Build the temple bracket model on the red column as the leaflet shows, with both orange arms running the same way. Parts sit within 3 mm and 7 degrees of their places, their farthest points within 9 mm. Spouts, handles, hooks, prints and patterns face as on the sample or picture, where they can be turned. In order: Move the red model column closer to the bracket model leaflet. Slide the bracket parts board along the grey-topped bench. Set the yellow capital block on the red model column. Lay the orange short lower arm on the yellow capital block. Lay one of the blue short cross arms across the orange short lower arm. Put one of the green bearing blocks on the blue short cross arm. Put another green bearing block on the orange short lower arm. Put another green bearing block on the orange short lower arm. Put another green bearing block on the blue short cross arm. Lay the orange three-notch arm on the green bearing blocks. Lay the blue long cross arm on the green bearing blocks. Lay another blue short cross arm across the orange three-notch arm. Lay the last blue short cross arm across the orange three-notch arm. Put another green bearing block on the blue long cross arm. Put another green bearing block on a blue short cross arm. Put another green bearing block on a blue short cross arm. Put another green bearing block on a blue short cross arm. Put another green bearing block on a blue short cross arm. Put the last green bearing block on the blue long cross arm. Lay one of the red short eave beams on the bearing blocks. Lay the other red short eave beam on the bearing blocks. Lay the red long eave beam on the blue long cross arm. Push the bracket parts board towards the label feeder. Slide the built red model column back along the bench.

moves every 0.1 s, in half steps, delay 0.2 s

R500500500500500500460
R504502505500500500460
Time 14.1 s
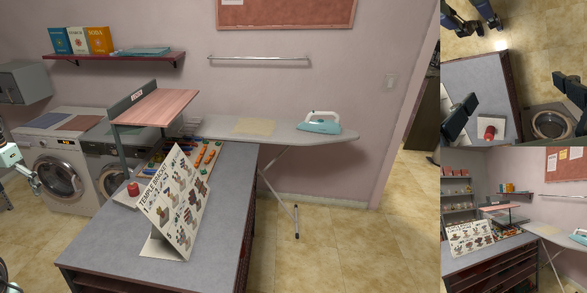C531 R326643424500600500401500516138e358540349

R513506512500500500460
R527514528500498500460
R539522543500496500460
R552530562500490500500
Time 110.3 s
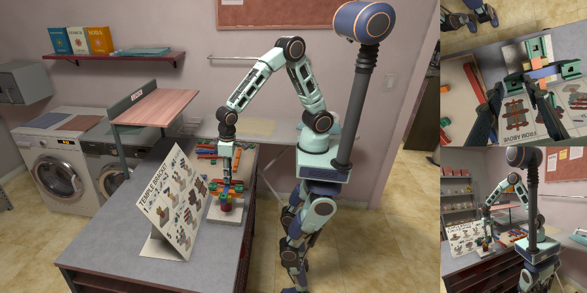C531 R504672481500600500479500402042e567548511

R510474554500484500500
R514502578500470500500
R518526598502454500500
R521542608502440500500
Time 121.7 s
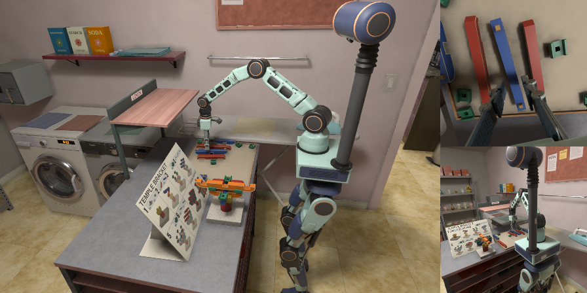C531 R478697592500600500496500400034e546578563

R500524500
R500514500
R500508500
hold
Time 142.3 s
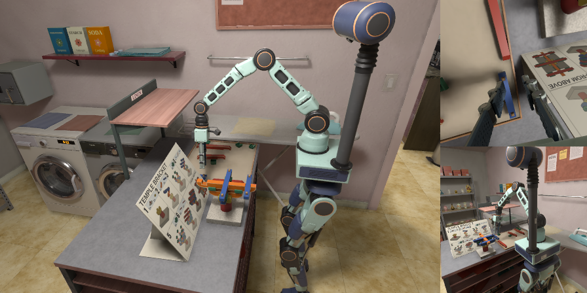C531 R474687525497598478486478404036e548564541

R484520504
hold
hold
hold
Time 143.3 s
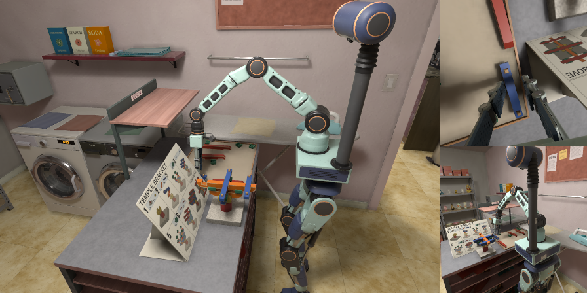C531 R468694528496598479483478404036e541572543

R502508502
R502520504500502500500
R502534504
R500542502
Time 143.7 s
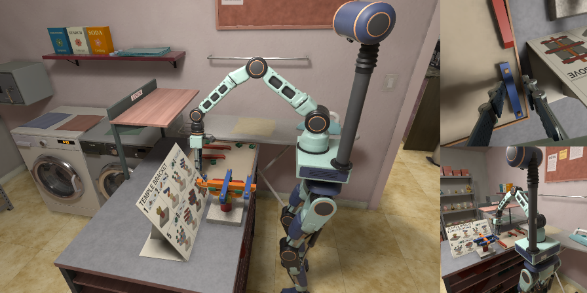C531 R469696528496598479483478404036e541572543

R500540502
R500532500
R500520500
R500512500
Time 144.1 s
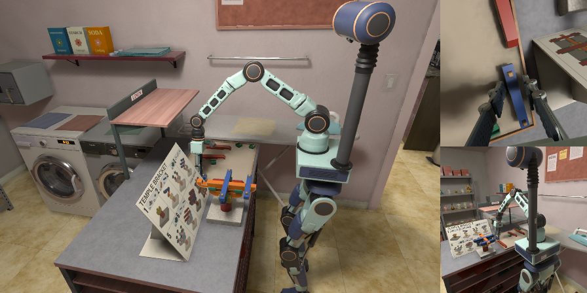C531 R469704529496598479482478404036e538577544

hold
hold
hold
R500500500500500500474
hold
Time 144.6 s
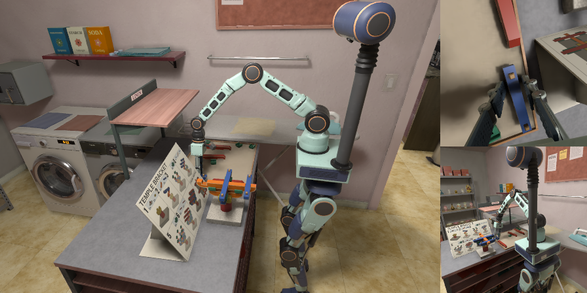C531 R469706529496598479482478404036e537578544

hold
hold
hold
hold
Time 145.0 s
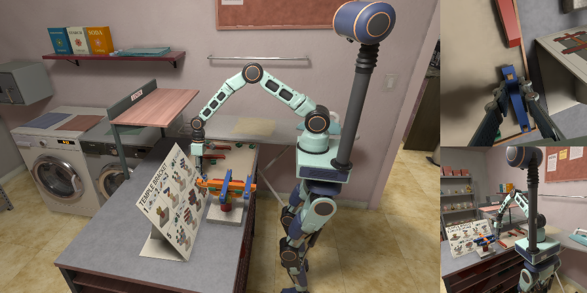C531 R469706529496598479482478404020e537578544

R500494500
R500482500
R502460500
R506436500
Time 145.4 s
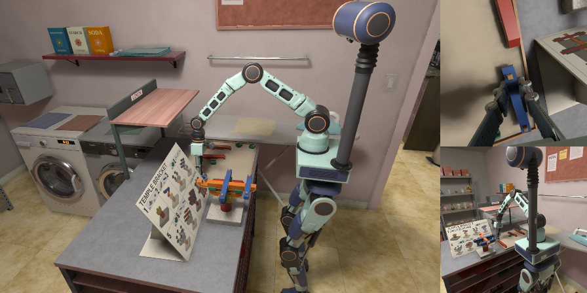C531 R469706529496598479482478404019e537578544

R518414504500496500500
R536396506502492502500
R550386508504480504500
R564386508508462508500
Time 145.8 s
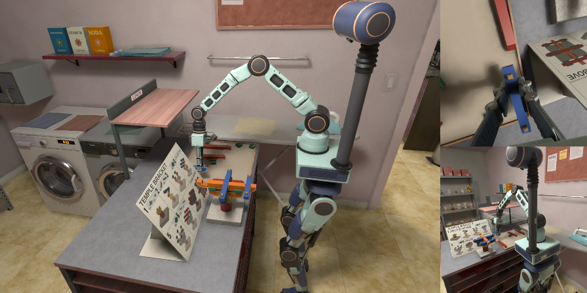C531 R471690529496598479484479404019e543570543

R566396500510448510500
R564402484514438510500
R554412464516432510500
R544426446516432510500
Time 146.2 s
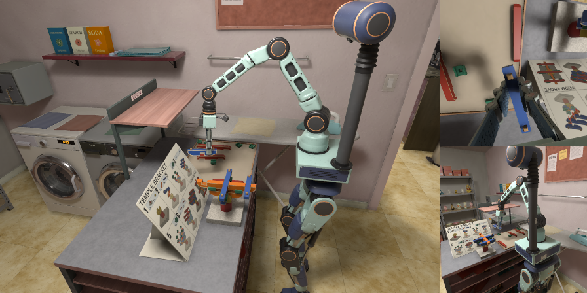C531 R483669530494598483509483402019e562553540

R532440430514432508500
R518456416514432506500
R498478404516432506500
R478498396516432506500e466512486
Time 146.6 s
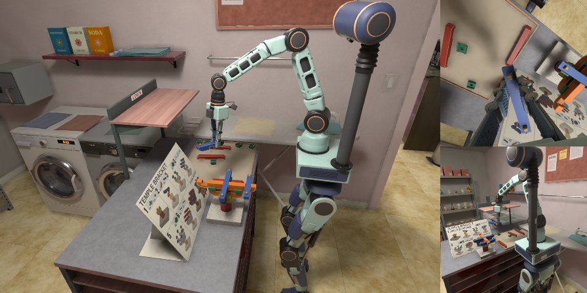C531 R493651517492599492561498421019e577544532

R463518394514436504500
R452536396512444504500
R450548406510456504500
R454550426506472504500
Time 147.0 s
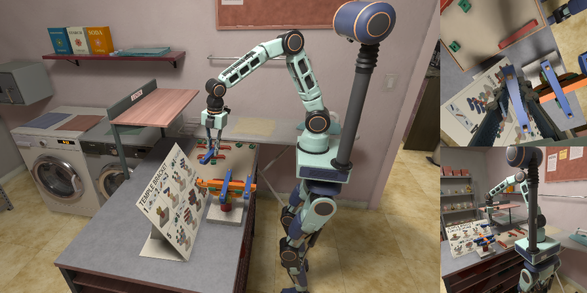C531 R488652495492600500591507460019e570546528

R466542454502486502500
R476532476
R486518490498500502500
R496508498
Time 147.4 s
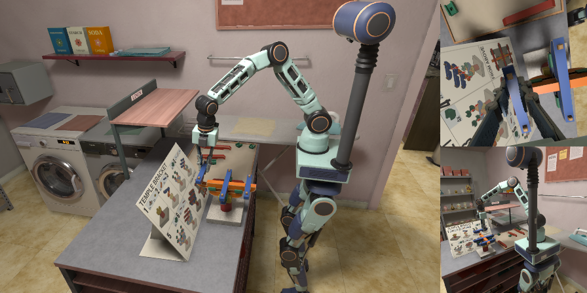C531 R479662481491600503597510479019e554555522

hold
hold
hold
R500508498
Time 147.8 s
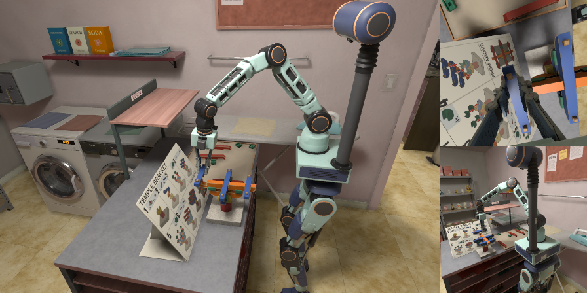C531 R478664480490599503597510479019e552557522

R500516498498498498500
R504518498
R510516498
R514516496
R518520496
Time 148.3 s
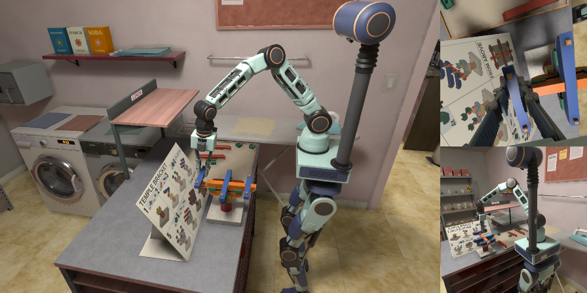C531 R478666480491600502597509479019e551558522

R520520496
R522516496500500496500
R516512496498500482500
R510512498496498470500
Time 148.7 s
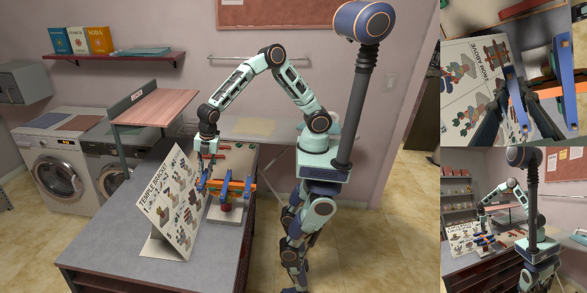C531 R481669479490600501597510479019e552557522

R506518498498498482500
R510520498500500500500
R512516498
R510518498500498496500
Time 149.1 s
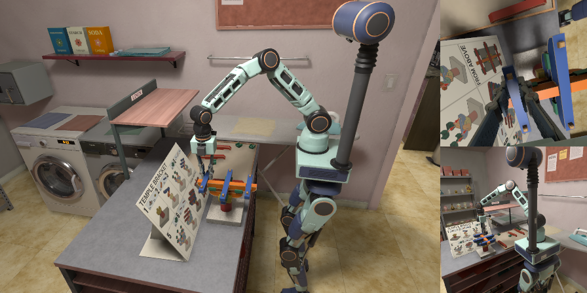C531 R482672479503600499598497479019e547562523

hold
R508510498
R498502500502498500500
R488498502
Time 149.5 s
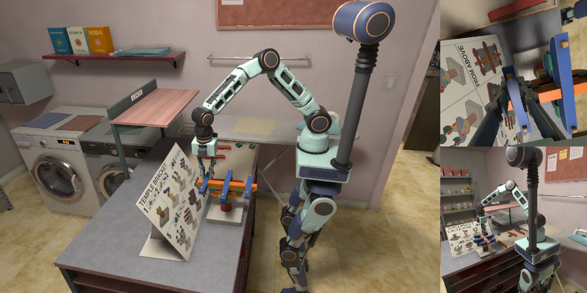C531 R482673479501600498598498478019e547562523

R486496502
hold
hold
hold
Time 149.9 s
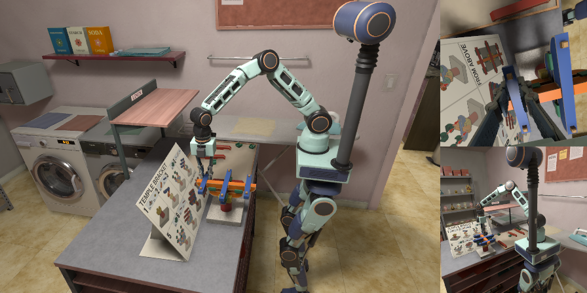C531 R481673479502600499598498479019e546563523

R498500500500500500524
hold
hold
hold
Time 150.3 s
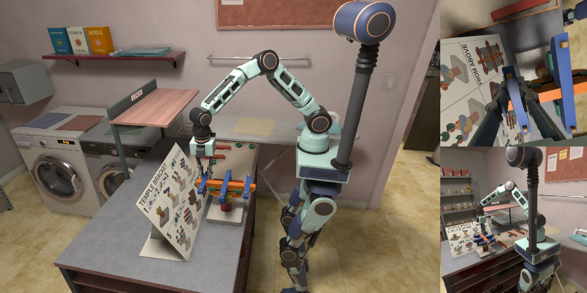C531 R480673479502600499598498479021e545563523

R502500500
hold
hold
R500498500
R500492500
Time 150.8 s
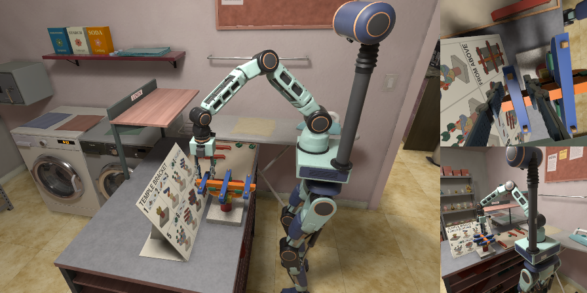C531 R480673479502600499598498479043e545563523

R500480500
R500466502
R500450508500502500500
R504450526502506500500
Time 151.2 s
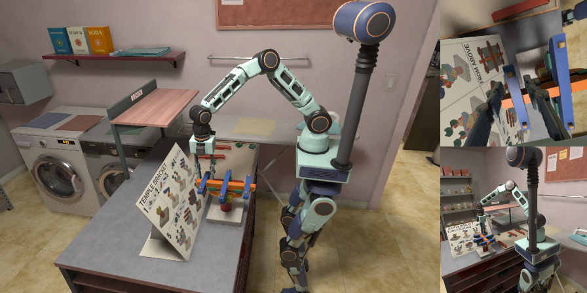C531 R480670479502600499598498479043e546562523

R504466552502512500500
R506494582500524500500
R507520608500540500500
R509538620500552500500
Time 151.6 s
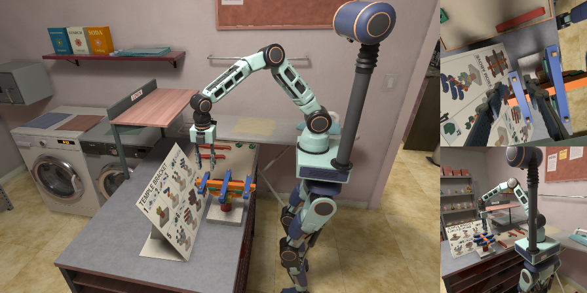C531 R481661485501600500597499475043e551558525

R511550620500558500500
R509556620502560500500
R509560622502562500500
R509560620500560500500
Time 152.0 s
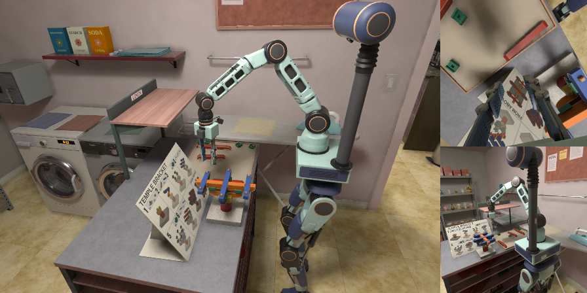C531 R483670513501600500578499438043e556555533

R509560620500560500500
R509560618502560500500e486522542
R509558616502560500500
R509554608500556502500
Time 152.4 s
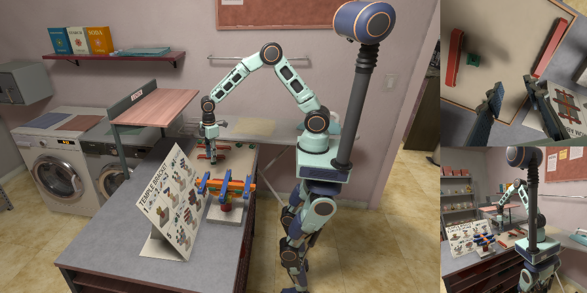C531 R485683539501600499542499409043e555558540

R506546594500546502500
R504534570502534500500
R504522544502522500500
R502512522502514500500
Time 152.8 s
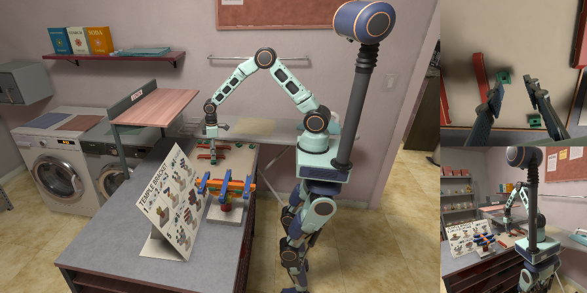C531 R487693559500600499508499400043e551564550

R500504508
hold
hold
hold
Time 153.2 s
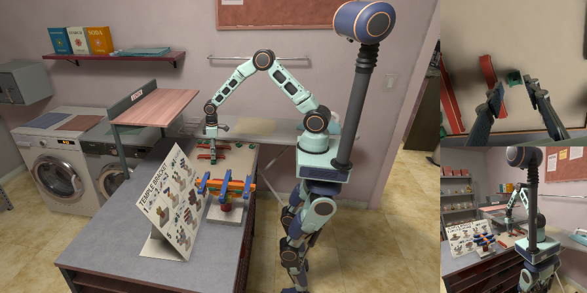C531 R487696566500600500496500400043e550566552

R498508498
R498518498
R498530498
R500536498
R500532498
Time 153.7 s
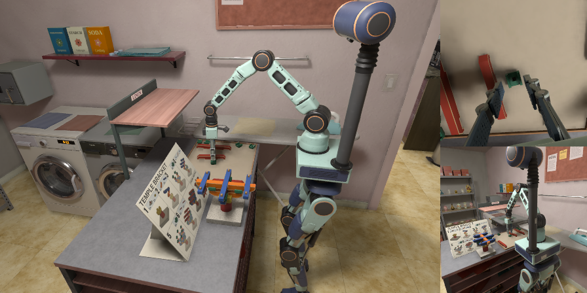C531 R487698565500600500496500400043e549567552

R500526500
R500516500500500502500
R500510500
hold
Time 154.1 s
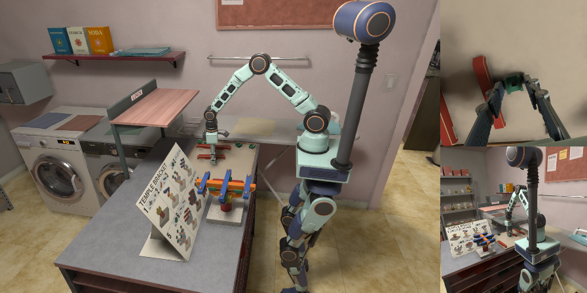C531 R487705565501600500496500400043e546571552

hold
hold
R500500500500500500479
hold
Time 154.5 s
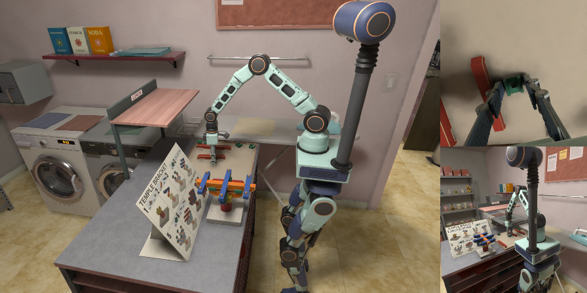C531 R487706565500600500496500400043e546571553

hold
hold
hold
hold
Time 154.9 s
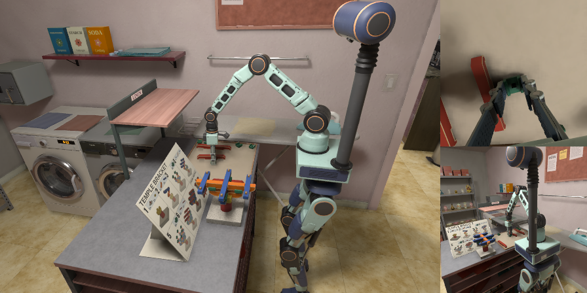C531 R487706565500600500496500400031e546571553

R500492500
R500482500
R500462492500498500500
R502442480500496500500
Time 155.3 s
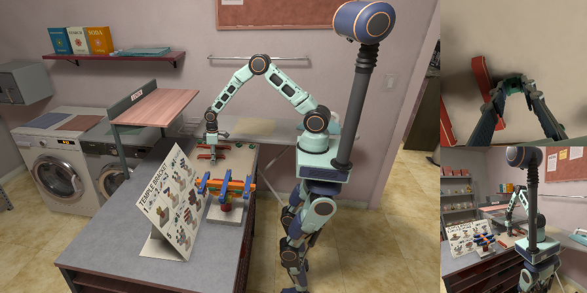C531 R487705565500600500496500400031e546571553

R504426454500490500500
R508422424500482498500
R510428406500474498500
R510438398500468498500
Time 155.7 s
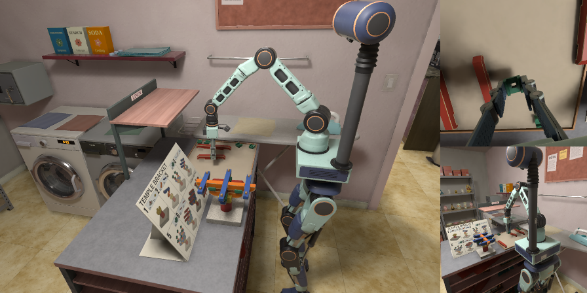C531 R487694560499600500500500400031e551563549

R510448400500464498500
R510454400500462498500
R510458400498462500500
R510460396498462500500
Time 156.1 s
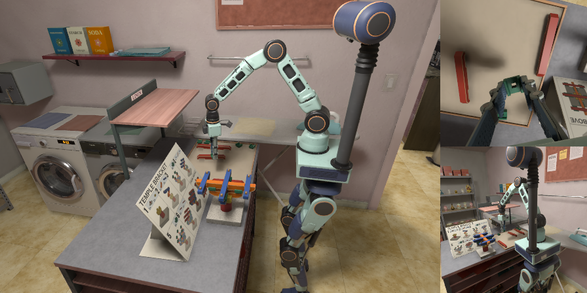C531 R489680539500600501523501403031e558555539

R509462396500464500500
R509464394500462498500
R509466396500462498500
R510468396498464500500
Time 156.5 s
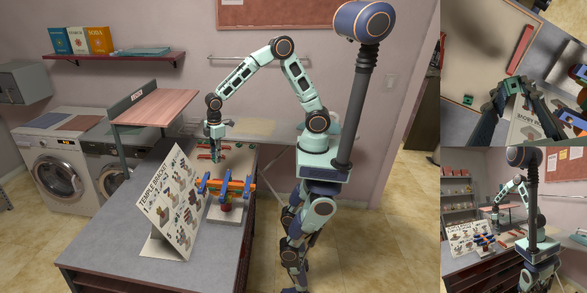C531 R491671516500600501549501413031e562551531

R509472394498464500500
R509476394498464500500
R509480392500462500500
R511482390500462500500
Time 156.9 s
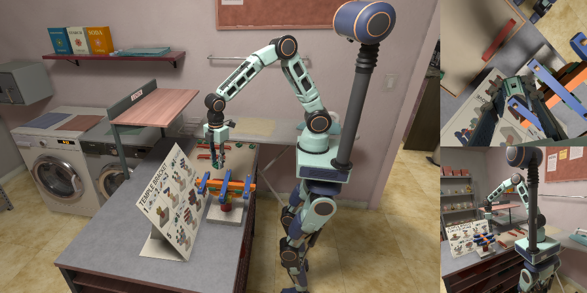C531 R493664491500600500574500433031e563550524

R509486390500462500500
R509492392498464500500e470524470
R509496394498464500500
R508502406498468500500
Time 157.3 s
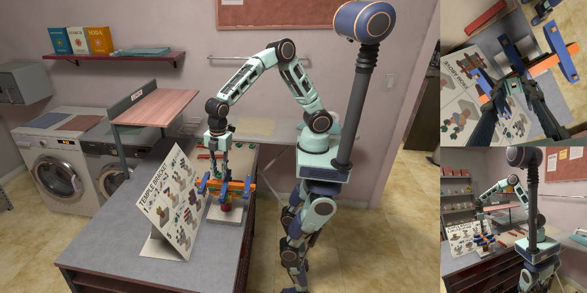C531 R496660467500600501590500457031e559552517

R508504426498476500500
R504504454500484500500
R502502476
R502502490498498500500
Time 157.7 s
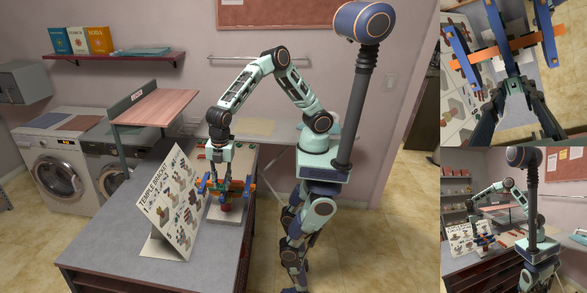C531 R497660449500600501597500476031e553558509

hold
hold
hold
R498510502
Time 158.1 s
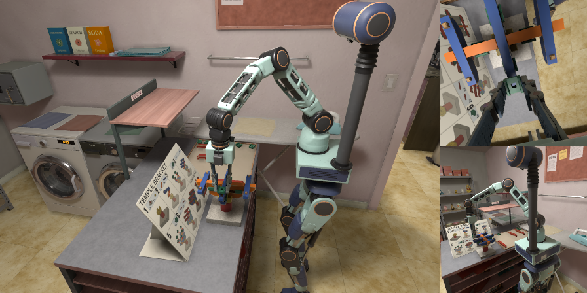C531 R497661446500600500598500479031e552559508

R498518502500498500500
R498518500
R500514500
R500510502
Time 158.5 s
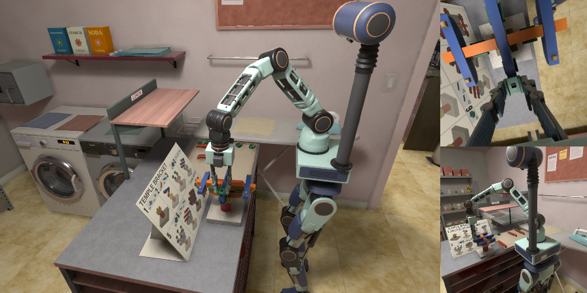C531 R497663447500600500598500480031e551559508

R500508502
hold
hold
hold
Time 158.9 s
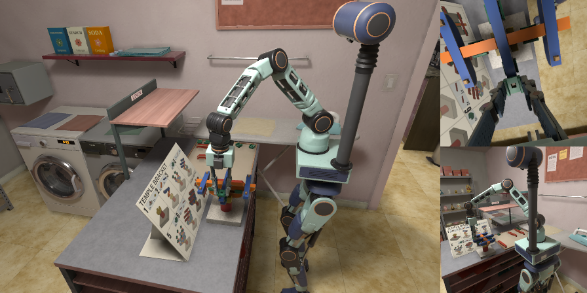C531 R497665446500600499598500480031e551560508

R500502502502500500515
hold
hold
hold
hold
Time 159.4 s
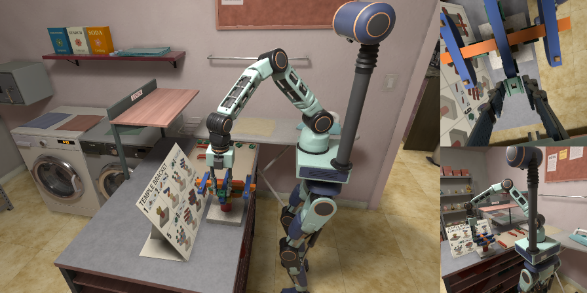C531 R497665447500600500598500480044e551560508

R500498498
R500492500
R500482500
R502468506
R504458518
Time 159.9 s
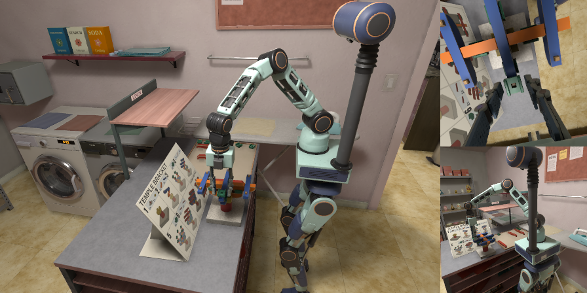C531 R497664447500600500598500480046e551560507

R508462544500502500500
R514476576500504500500
R516492602500506500500
R521506622500510498500
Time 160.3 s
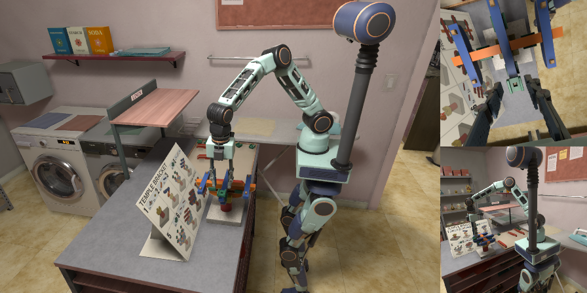C531 R498657451500600500598500479046e555556511

R523518628500512498500
R523526630502516500500
R523530630502518500500
R523532626502518498500
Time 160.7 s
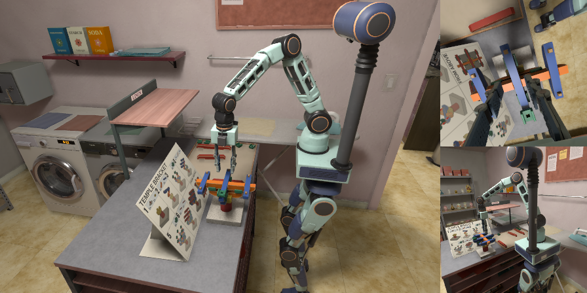C531 R502657476500600499596500473046e567548522

R521534628502518498500
R521536626500516500500
R523536626500516500500
R523536626502518500500
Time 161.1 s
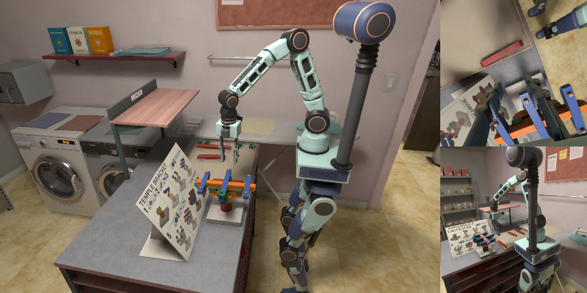C531 R507664504500600500591500460046e576544528

R521536628502518500500
R523538628502518500500
R523538626502518500500e494510550
R521536626502518500500e492514554
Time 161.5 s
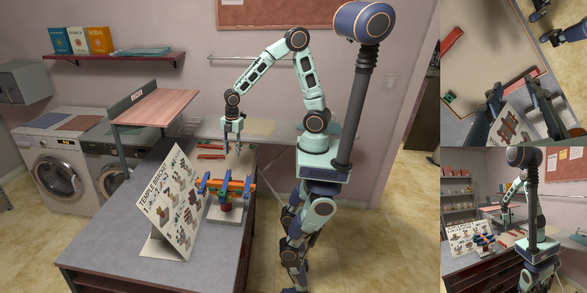C531 R512672531500600499585500448046e579544535

R521534626502518500500
R523536628502518500500
R523536626502518500500
R521534626502516500500
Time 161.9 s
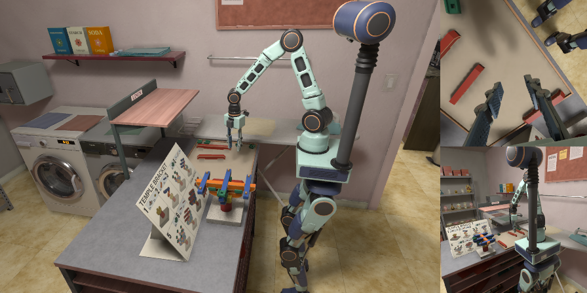C531 R517680559500600499578500437046e577547547

R521534628502516500500
R523534626502518500500
R521532616502518500500
R516526600502514500500
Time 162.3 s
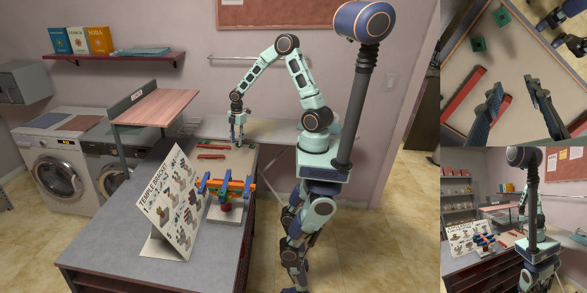C531 R522688587500600499569500428046e576553560

R510520574502510502500
R506512546502506502500
R504506524502504500500
hold
